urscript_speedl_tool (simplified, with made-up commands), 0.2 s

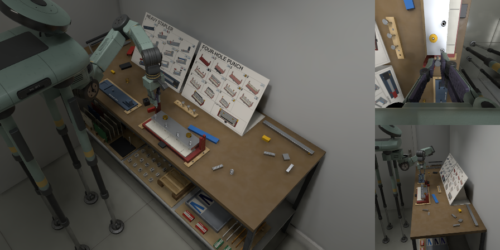R -146 1041 1133, 1 100 1, -71 1 -70, 14. Base. Camera 1201, 0 73 68, 100 0 0

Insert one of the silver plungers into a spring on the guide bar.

speedl(in_tool([0.006, 0.041, 0.095, 0.00, 0.00, 0.00]), a=5)
rq_move(254)
set_base([0.000, 0.000, 0.00])
